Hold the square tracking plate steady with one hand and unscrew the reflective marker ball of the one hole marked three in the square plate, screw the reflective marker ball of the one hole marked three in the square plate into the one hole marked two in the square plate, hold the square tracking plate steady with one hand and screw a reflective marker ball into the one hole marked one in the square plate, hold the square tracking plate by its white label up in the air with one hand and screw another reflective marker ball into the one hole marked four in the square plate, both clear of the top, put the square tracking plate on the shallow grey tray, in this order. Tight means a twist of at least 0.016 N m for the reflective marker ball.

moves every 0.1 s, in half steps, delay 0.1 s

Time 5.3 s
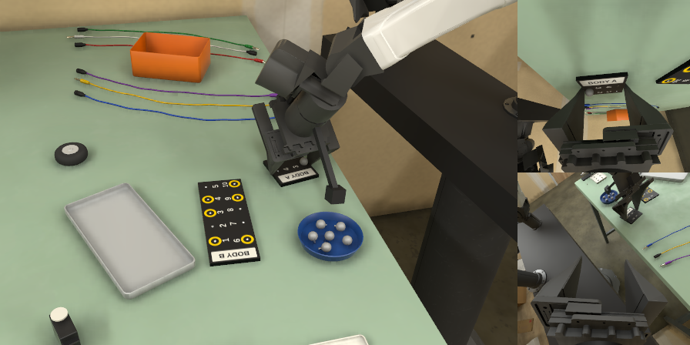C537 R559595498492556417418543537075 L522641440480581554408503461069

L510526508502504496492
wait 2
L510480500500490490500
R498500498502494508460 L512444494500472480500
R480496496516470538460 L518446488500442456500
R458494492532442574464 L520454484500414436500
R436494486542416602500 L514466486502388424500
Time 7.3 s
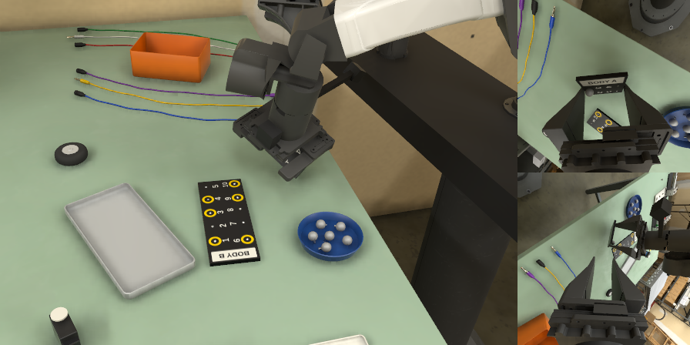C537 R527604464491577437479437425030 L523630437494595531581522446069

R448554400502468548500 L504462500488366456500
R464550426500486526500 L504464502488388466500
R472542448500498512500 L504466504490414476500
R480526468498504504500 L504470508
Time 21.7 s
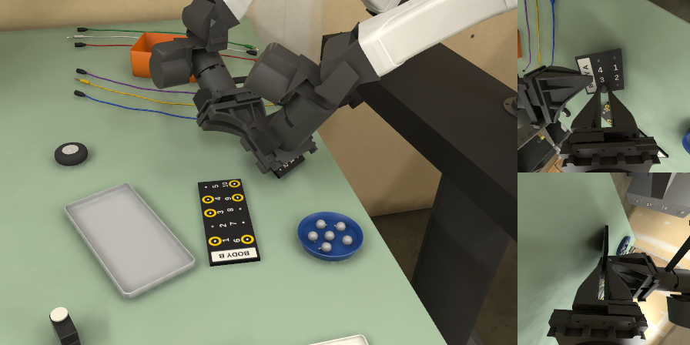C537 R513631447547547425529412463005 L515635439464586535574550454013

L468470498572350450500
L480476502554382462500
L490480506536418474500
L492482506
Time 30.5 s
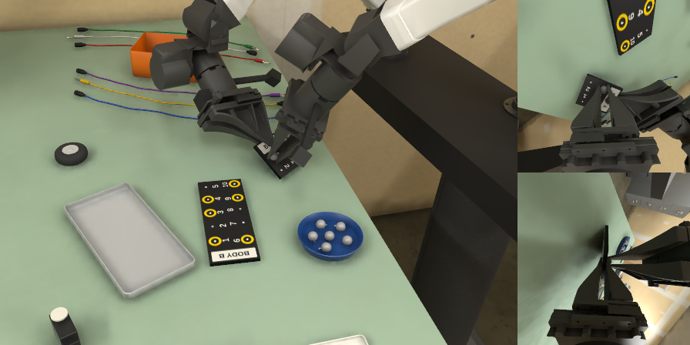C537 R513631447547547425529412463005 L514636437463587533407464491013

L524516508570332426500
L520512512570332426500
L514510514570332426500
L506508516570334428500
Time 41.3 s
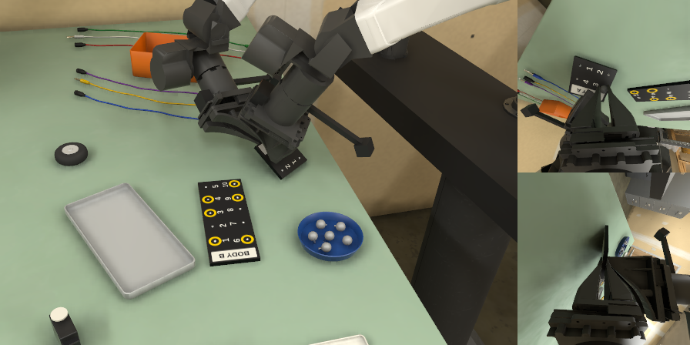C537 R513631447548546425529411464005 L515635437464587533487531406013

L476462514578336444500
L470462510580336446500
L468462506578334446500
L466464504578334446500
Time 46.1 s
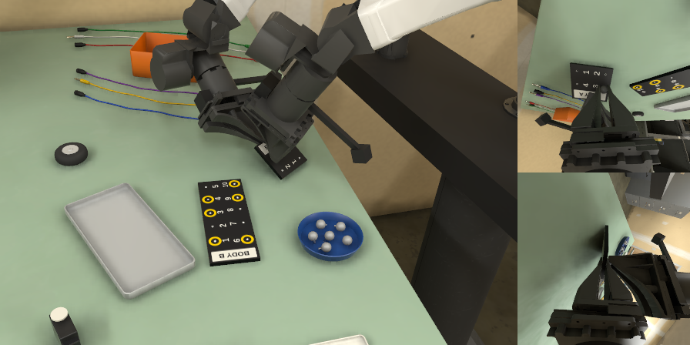C537 R513631447548546425529411464005 L516635437464587533469522408013

L478468514576336444500
L472464512578336446500
L468464510578334448500
L464464506578334448500
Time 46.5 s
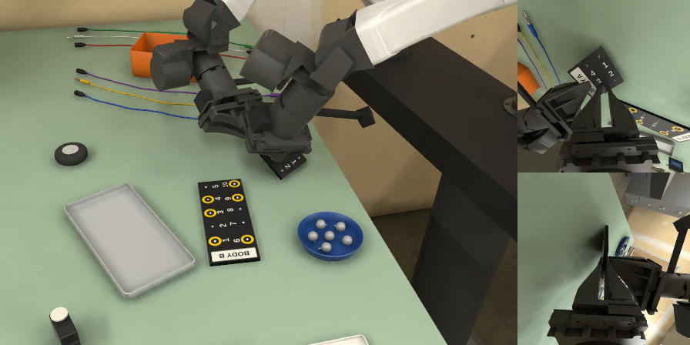C537 R513631447547546425529411464005 L516635438465587534545548424013

L462466500576334448500
L464468496574338448500
L468472492568348452500
L478478496552380462500
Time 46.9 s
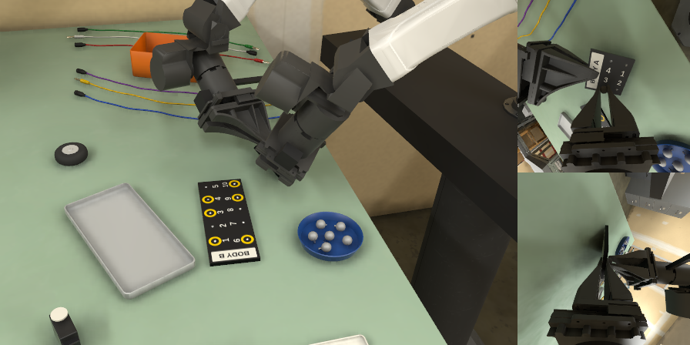C537 R513631447547546425529411464005 L515635438464587534592539497013

L490482500534414474500
L494484500
L494484500
hold
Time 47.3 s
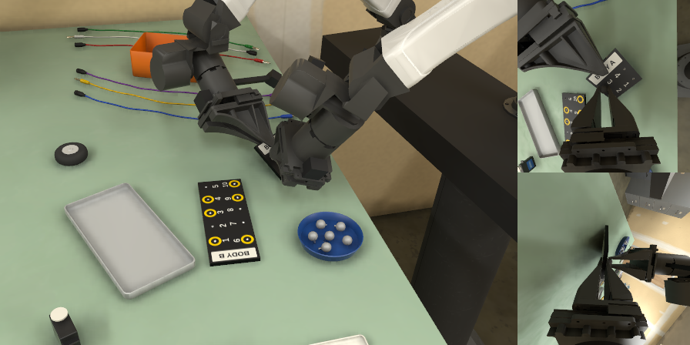C537 R513631447547546425529411464005 L515635439464587535593529524013

hold
L504504488480532512511
L514522480462574522500
L518526478448616536500
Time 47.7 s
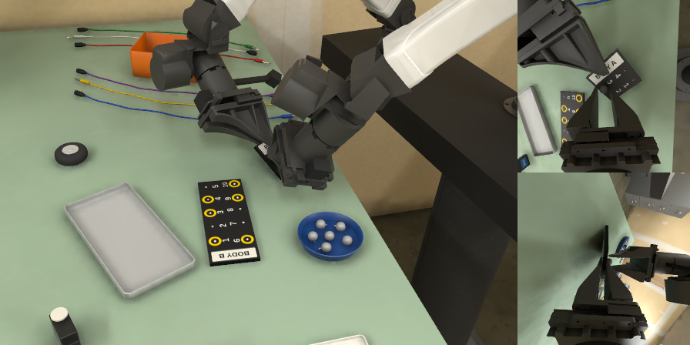C537 R513631447547546425529411464005 L516635438464587534593531518024

L516524478442642546500
L518526480436658550500
L524526484432666552500
L522522486430670554500
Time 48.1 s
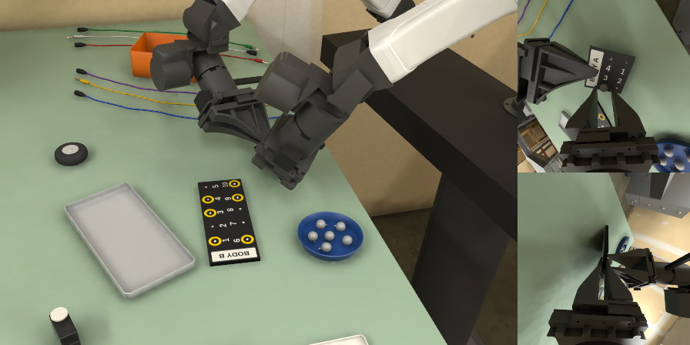C537 R513631447547546425529411464005 L515635437464587533574548453024

L516520484430670556500
L510520488428670556500
L502516488428668558500
L490494486428666564500
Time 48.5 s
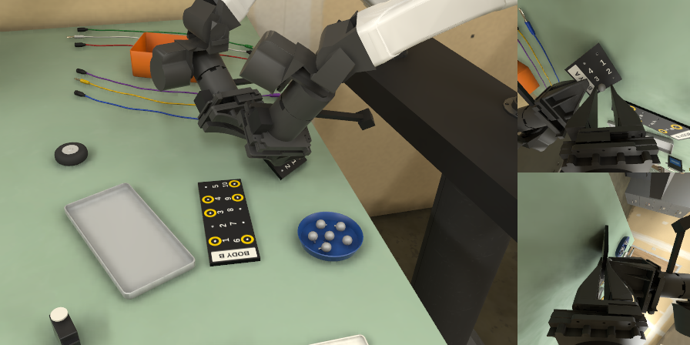C537 R513631447547546425529411464005 L516635437464587533506538408024

L480472488426664570500
L474468488426664572500
L470466492426664574500
L470464498428664576500
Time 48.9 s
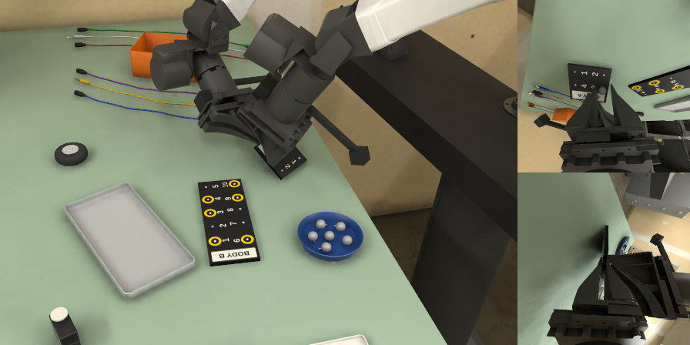C537 R513631447547546425529411464005 L515635437464587533435502424024

L472466500428664576500
L472470504426664574500
L472472508426662574500
L474470512428660572500
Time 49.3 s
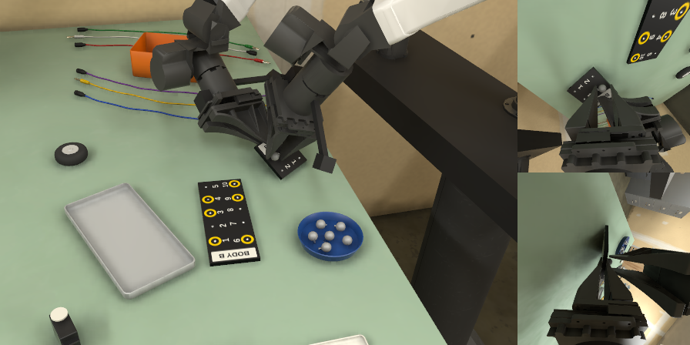C537 R513631447547546425529411464005 L515635437463587533407465490024

L478470512434650568497
L484474504450618554500
L490478496468582538497
L492488496482548524500
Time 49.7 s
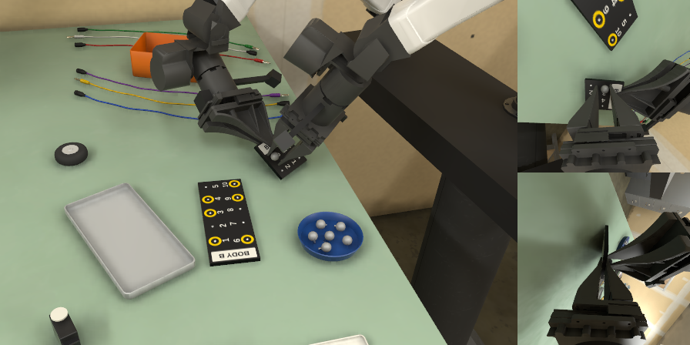C537 R513631447547546425529411464005 L515636437464587533429452551018

L494498496492520510497
L504508496508476490500
L518520494522432468497
L526522496538392452500
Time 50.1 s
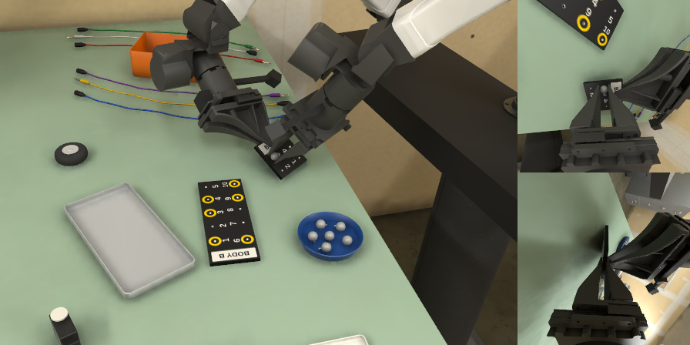C537 R513631447548546425529411464005 L514636437463587533431451553013

L530522496548362440497
L530522494558344432500
L528520496564334428500
L526518500566330426500
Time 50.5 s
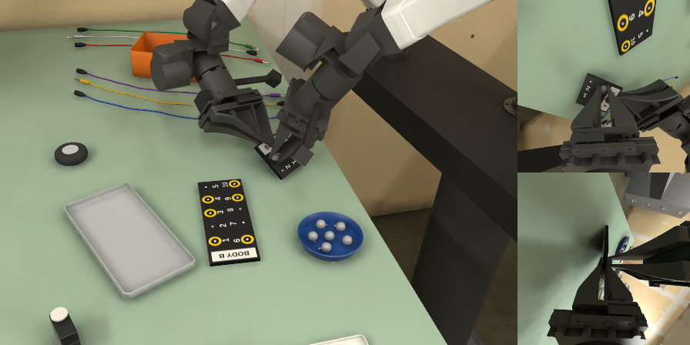C537 R513631447548546425529411464005 L515635437464587533407468481013

L524514506568328426500
L520512510570330428500
L514510512570332430500
L508508514570332430500
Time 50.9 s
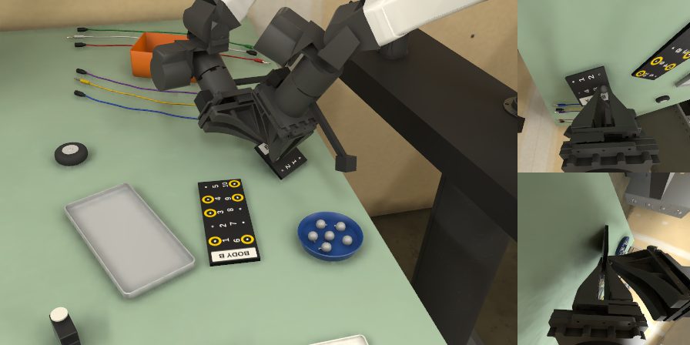C537 R513631447548546425529411464005 L515635437464587533436502423013

L500504516572334432500
L490486516574334436500
L482468514576336442500
L476464512578336444500
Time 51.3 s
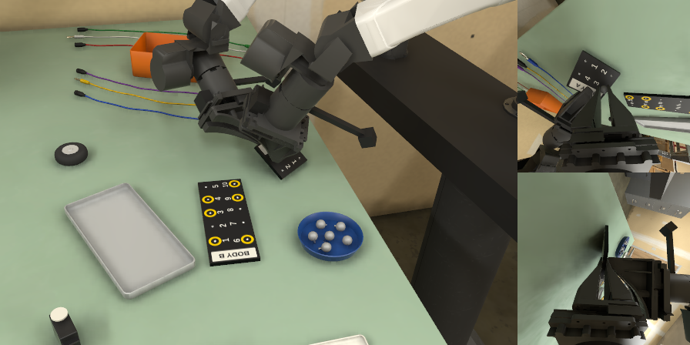C537 R513631447548546425529411464005 L516635437464587533508538408013

L470464510580334446500
L468464506578334446500
L466464502576334446500
L466466496574338448500
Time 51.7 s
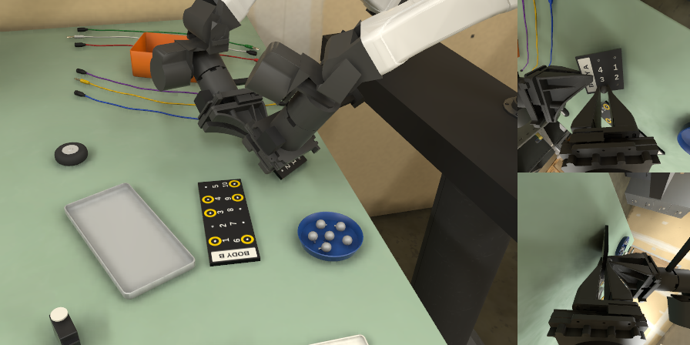C537 R513631447548546425529411464005 L515635438465587534574548454013

L470470494568348452500
L480476496552380464500
L490480500534416476500
L494482502
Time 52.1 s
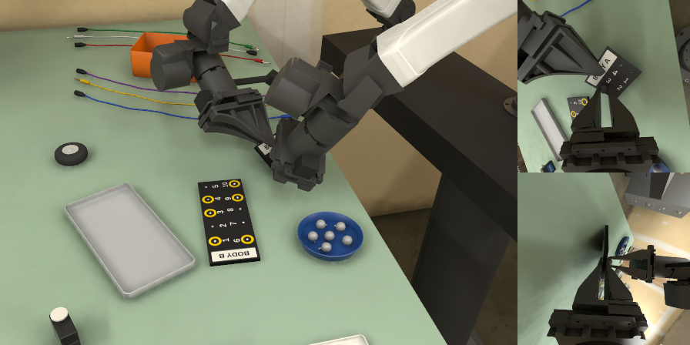C537 R513631447548546425529411464005 L515635438464587534593533515013

hold
hold
L504502488482532510511
L514520480464576522500
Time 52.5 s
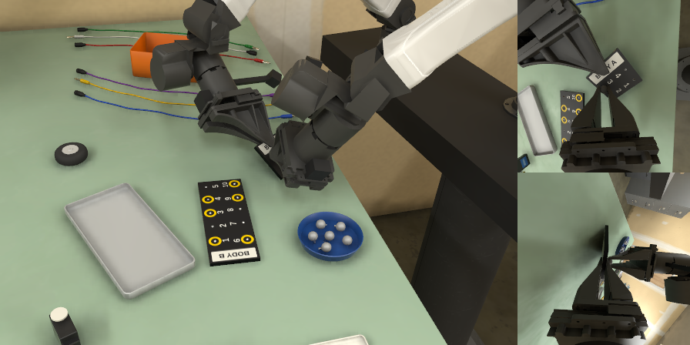C537 R513631447548546425529411464005 L515635438464587534592529525017

L520524478448618536500
L518526478440644546500
L520528480436658550500
L524528486432666552500
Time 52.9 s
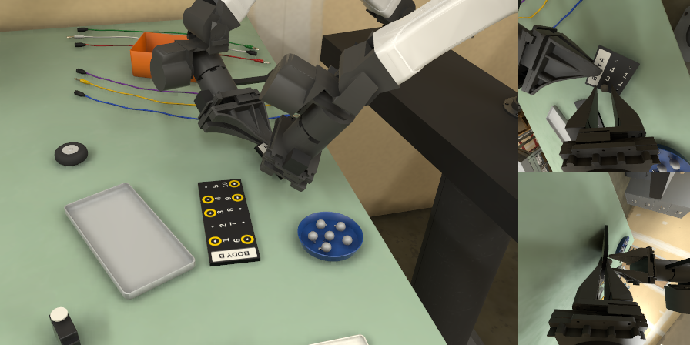C537 R513631447548546425529411464005 L515635437464587533583546469024

L520524488430670554500
L514520486428670556500
L510518488428672558500
L504516488428670558500
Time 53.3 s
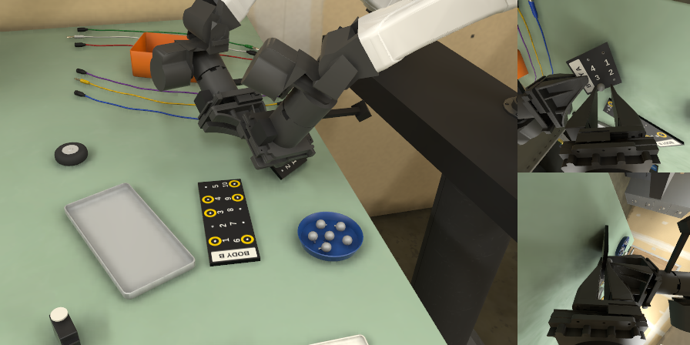C537 R513631447548546425529411464005 L516635437464587533524543413024

L498500484428666560500
L490484482428664564500
L480476486426664568500
L470466492428664574500
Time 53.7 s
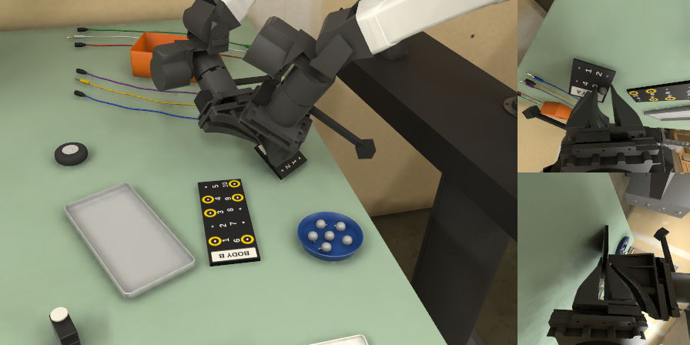C537 R513631447548546425529411464005 L516636437465588533449512415024

L468462498428664576500
L466460502428664576500
L466464506428664576500
L468468510428664576500
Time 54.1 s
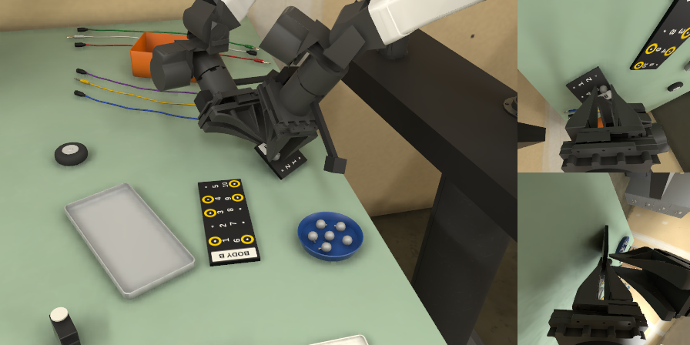C537 R513631447548546425529411464005 L515635437463587533408472473024

L476470512428660572500
L480472512434650568497
L486474506450618554500
L490478498468582538497
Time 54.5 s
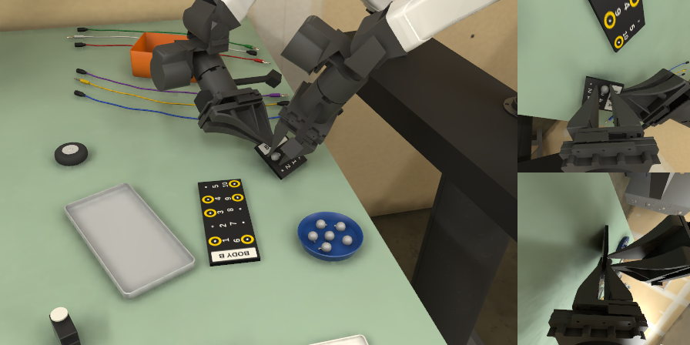C537 R513631447548546425529411464005 L515636437464587533424452544021

L490486496482550524500
L496498496492522510497
L506508496508476490500
L520520494522432468497
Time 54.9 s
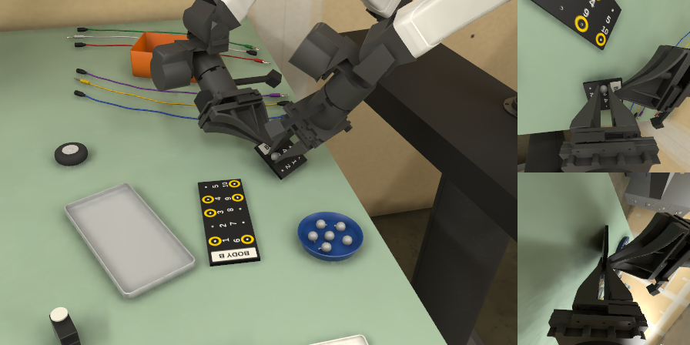C537 R513631447548546425529411464005 L514635437464587533436451560015

L526522496538390452500
L530522494550360438497
L530522494558342432500
L530520496564334428500
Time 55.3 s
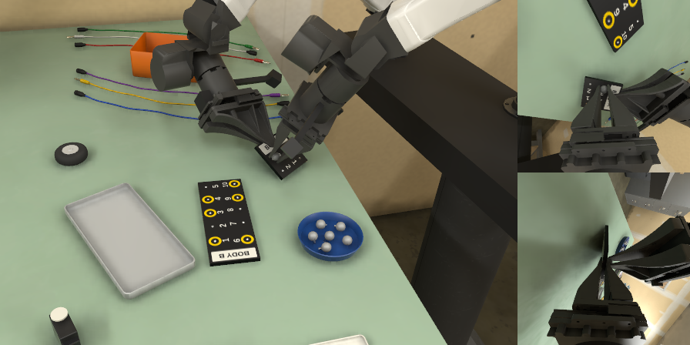C537 R514631447548546425529411464005 L515635437464587533410458512013

L528518500566330426500
L524516508568328426500
L520514510570328426500
L514510514570330428500
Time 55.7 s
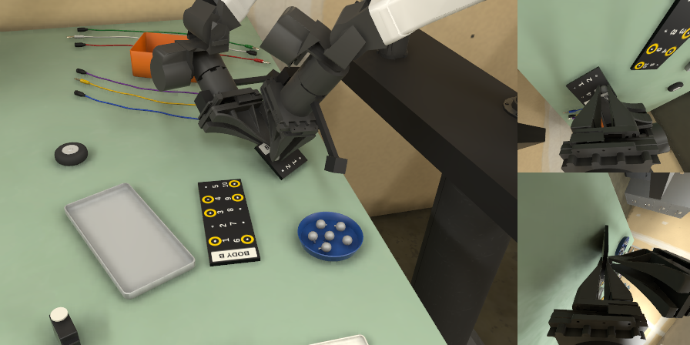C537 R514631447548546425529411464005 L515635436464588532422491438013

L508508514570330430500
L500504516572332432500
L488486516574332436500
L478470516578334442500
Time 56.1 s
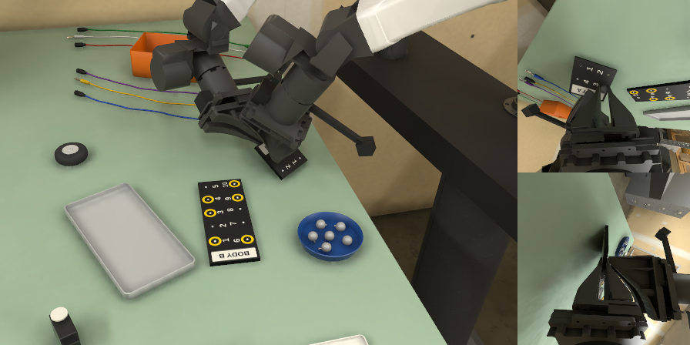C537 R514631447548546425529411464005 L516635437464587533487530406013

L472464512578334444500
L468464510580334446500
L466464506578332448500
L464466502576332448500
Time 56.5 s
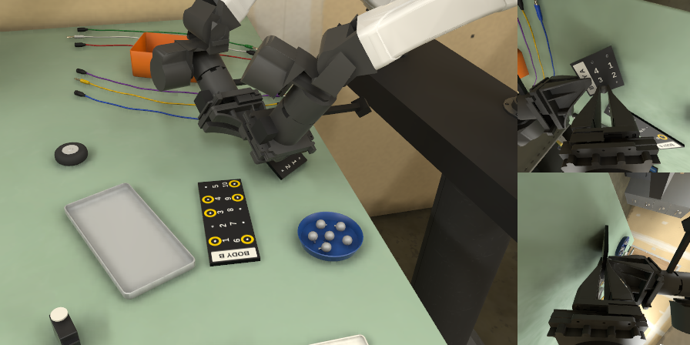C537 R513631447548546425529411464005 L516635438465587534561549438013

L464468496574338448500
L468470494568348452500
L480476496552380462500
L490482500532416476500
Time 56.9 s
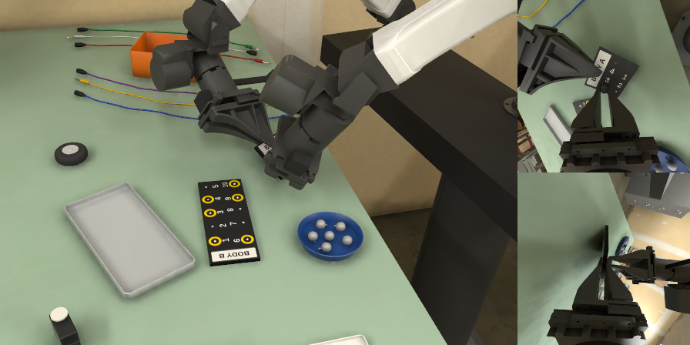C537 R513631447548546425529411464005 L515635438465587535593536505013

L494482502518448488500
hold
hold
L504502488482530510511
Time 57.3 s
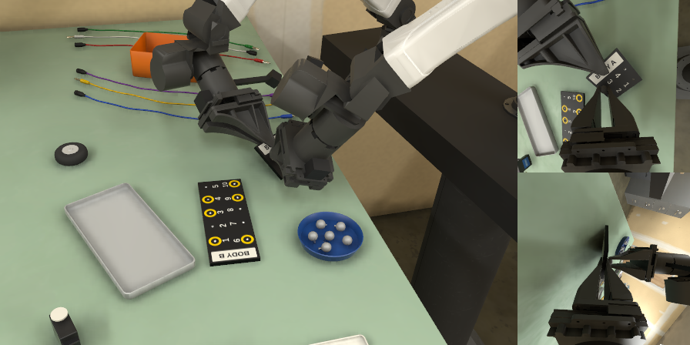C537 R513631447548546425529411464005 L515635439464587534592528526013

L514520482464576522500
L520524480448618536500
L518524480442644546500
L520528482436658550500
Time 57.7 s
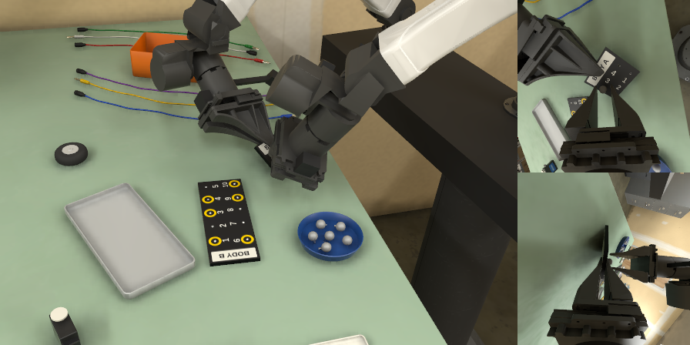C537 R513631447548546425529411464005 L515635438464587533590542487024

L526528486432666552500
L520524486430668554500
L514520484430670556500
L508518488430670556500
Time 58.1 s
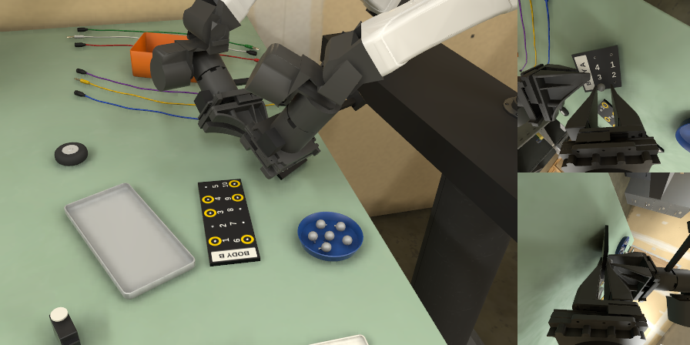C537 R513631447548546425529411464005 L516635437465587533543547423024

L500514486430668558500
L494496484428666562500
L486478484428664568500
L478472488426664570500
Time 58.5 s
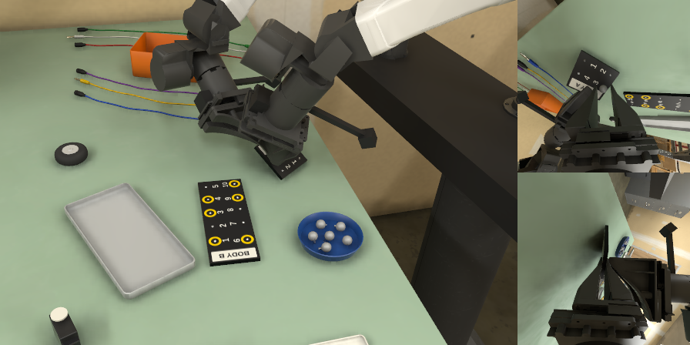C537 R513631447548546425528411464005 L516636437465588533458517411024

L470466494428664574500
L470462498428662574500
L470464500428662574500
L470468504428662574500
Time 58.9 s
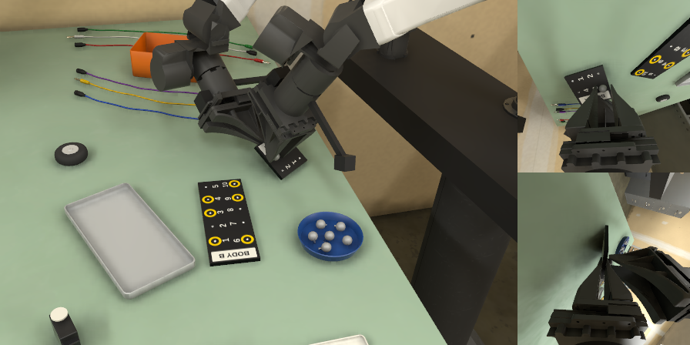C537 R513631447548546425528411464005 L515634437464587533413481454024

L470470508428662574500
L476472510430660572500
L480472512434650568497
L486474504450618554500
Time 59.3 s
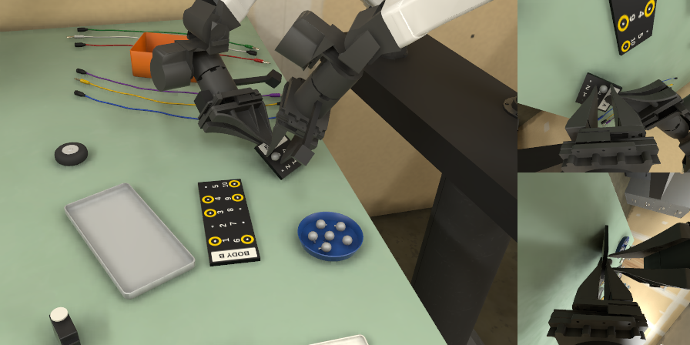C537 R513631447548546425528411464005 L515635437464587533415455527024

L490478498468582538500
L490486496482550524500
L492494498494522512500
L502504496508478492500
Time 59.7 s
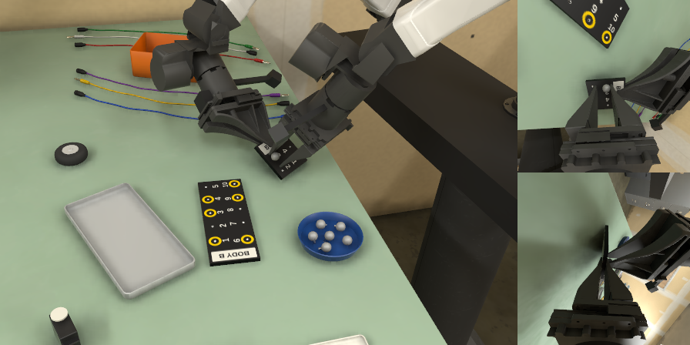C537 R513631447548546425528411464005 L515636437464588533435452558021

L516516496522432470497
L524518498538392454500
L528520498548360440497
L528522496558342432500
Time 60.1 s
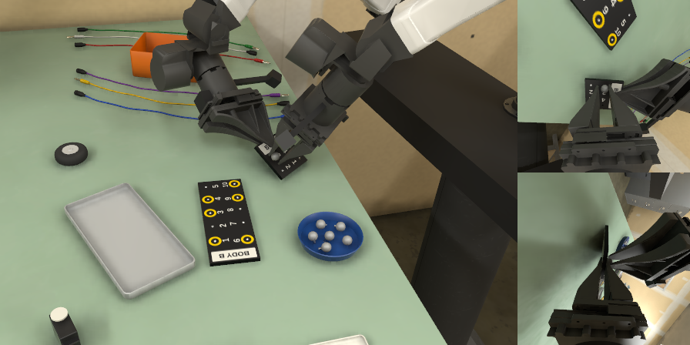C537 R513631447548546425528411464005 L515635437464587533416454528015

L530522496562334428497
L528518498566330426500
L526516506568330426497
L520514510568330426500
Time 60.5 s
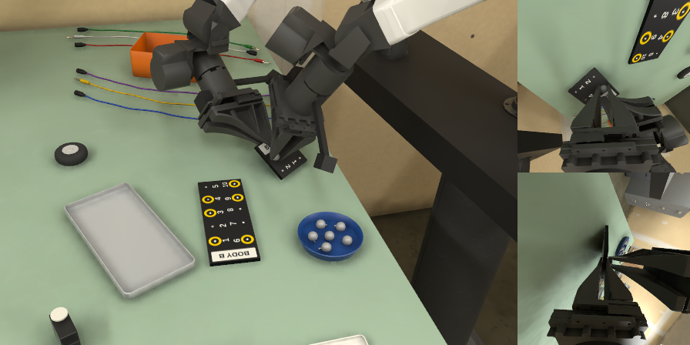C537 R513631447548546425528411464005 L515635437464587533414482453013

L516512512568330428500
L510510514568332428500
L502504516570332432500
L492486516574334436500
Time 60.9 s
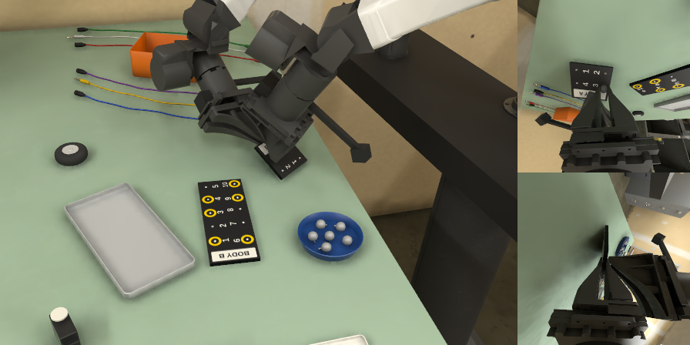C537 R513631447548546425528411464005 L516635437464587533469522407013

L482470516576336442500
L476464514578336444500
L472464512578334446500
L470464508578334448500
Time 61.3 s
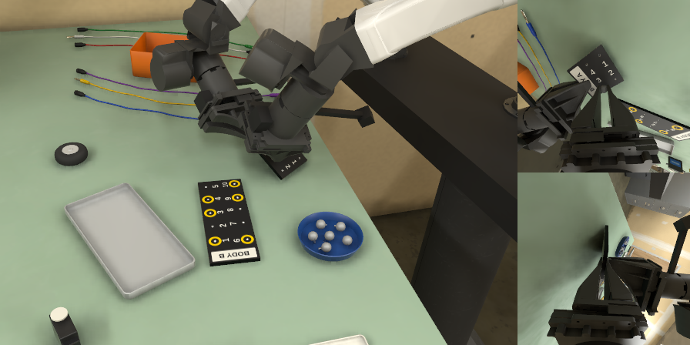C537 R513631447548546425528411464005 L516635437465588533545547424013

L466466504576334448500
L468468498574338448500
L470470496570348452500
L482476500552380462500
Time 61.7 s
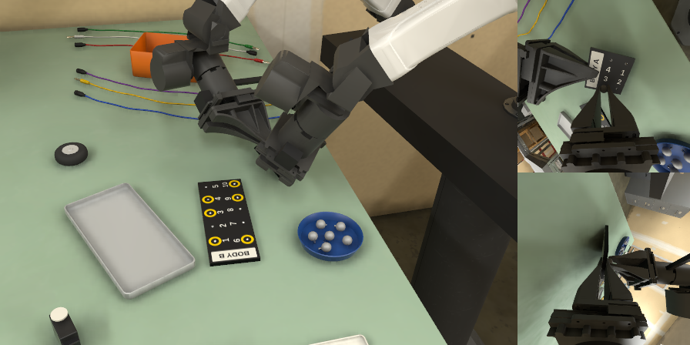C537 R513631447548546425528411464005 L515635438465587533591541489013

L492482504534416476500
L494482504
L494482502
hold
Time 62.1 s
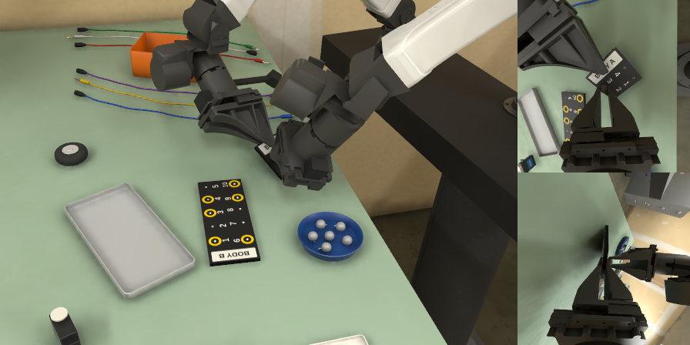C537 R513631447548546425528411464005 L515635438464587534593529524013

L494482500502490502500
hold
hold
L506502490482534512511
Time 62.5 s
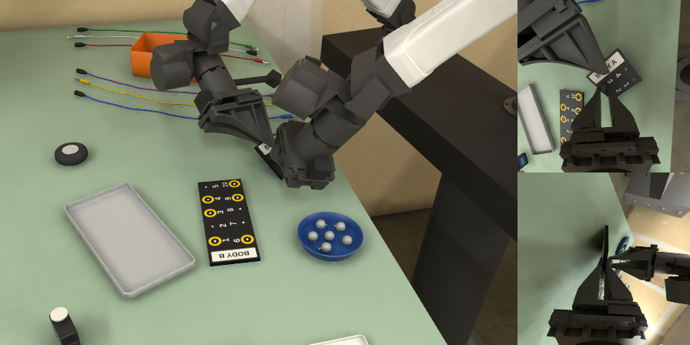C537 R513631447548546425528411464005 L515635438464587534592527527013

L514520482466572520500
L520522480452612534500
L518522482444640544500
L518526482438656550500
